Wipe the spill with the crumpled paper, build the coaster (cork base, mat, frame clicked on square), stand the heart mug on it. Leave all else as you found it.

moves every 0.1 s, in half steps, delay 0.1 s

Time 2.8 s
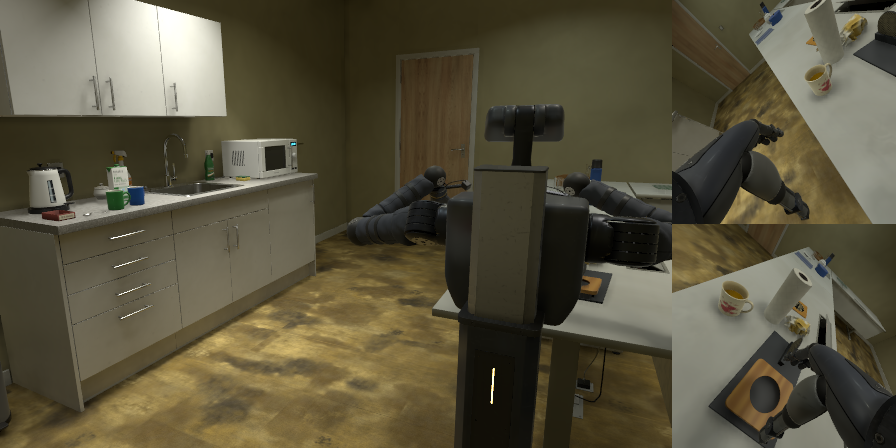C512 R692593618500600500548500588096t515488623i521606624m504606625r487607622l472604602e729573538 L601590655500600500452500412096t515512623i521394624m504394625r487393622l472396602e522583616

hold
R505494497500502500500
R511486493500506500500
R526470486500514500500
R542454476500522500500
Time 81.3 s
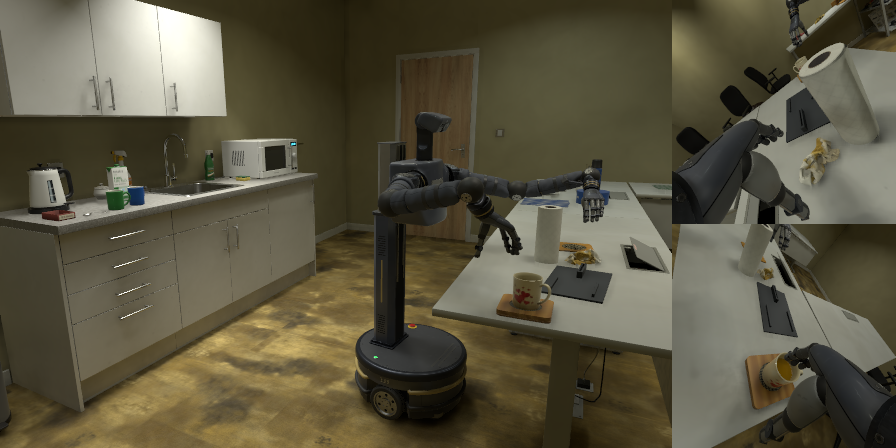C512 R620592581500600500594500534096t515488623i521606624m504606625r487607622l472604602e548562627 L761598714491597477537524590096t515512623i521394624m504394625r487393622l472398604e715577787

hold
hold
hold
hold
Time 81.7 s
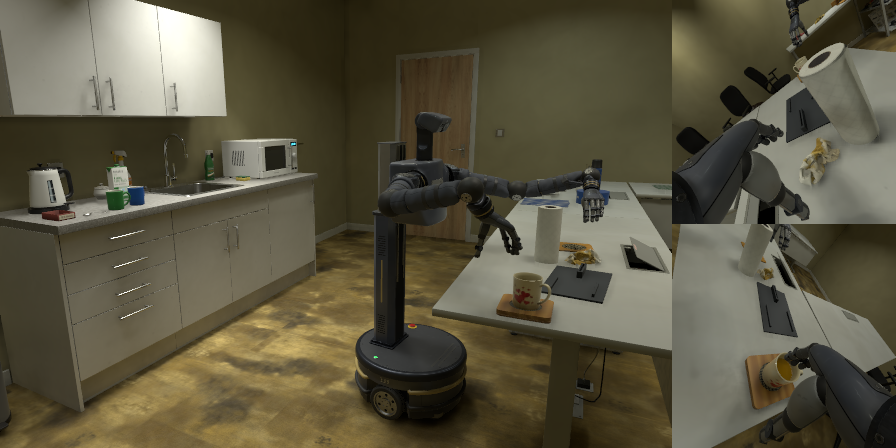C512 R620592581500600500594500534096t515488623i521606624m504606625r487607622l472604602e548562627 L761598714491597477537524590096t515512623i521394624m504394625r487393622l472398604e715577787

hold
hold
hold
hold
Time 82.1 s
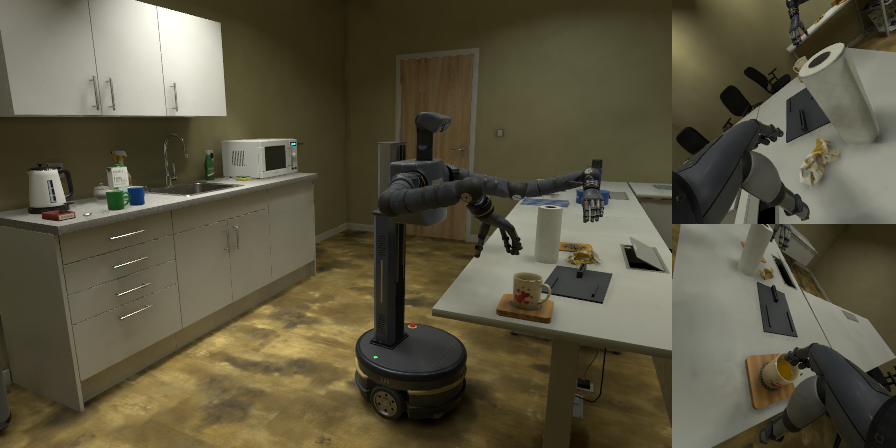C512 R620592581500600500594500534096t515488623i521606624m504606625r487607622l472604602e548562627 L761598714491597477537524590096t515512623i521394624m504394625r487393622l472398604e715577787

hold
hold
hold
hold
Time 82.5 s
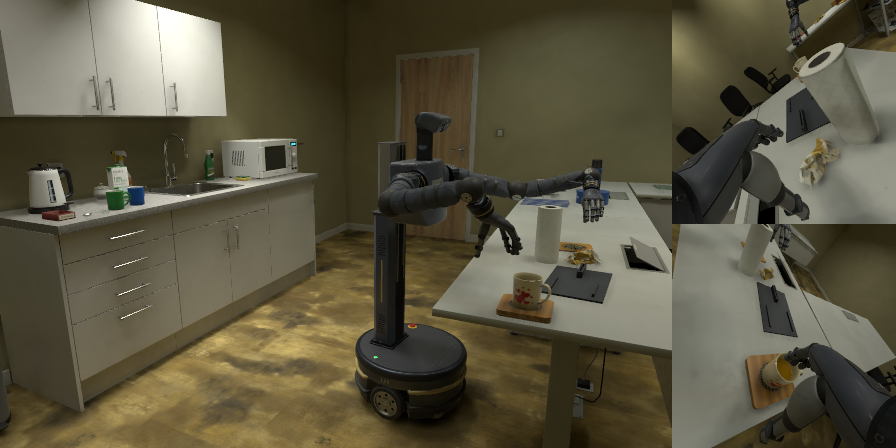C512 R620592581500600500594500534096t515488623i521606624m504606625r487607622l472604602e548562627 L761598714491597477537524590096t515512623i521394624m504394625r487393622l472398604e715577787

hold
hold
hold
hold
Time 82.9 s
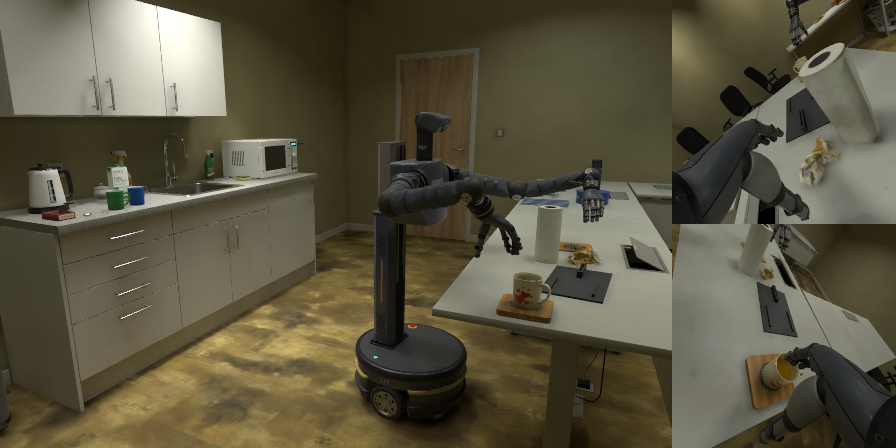C512 R620592581500600500594500534096t515488623i521606624m504606625r487607622l472604602e548562627 L761598714491597477537524590096t515512623i521394624m504394625r487393622l472398604e715577787

hold
hold
hold
hold
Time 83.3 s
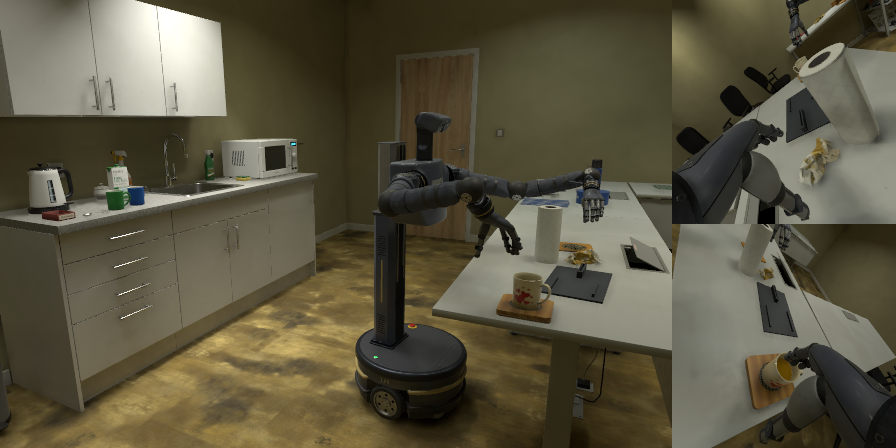C512 R620592581500600500594500534096t515488623i521606624m504606625r487607622l472604602e548562627 L761598714491597477537524590096t515512623i521394624m504394625r487393622l472398604e715577787

hold
hold
hold
hold
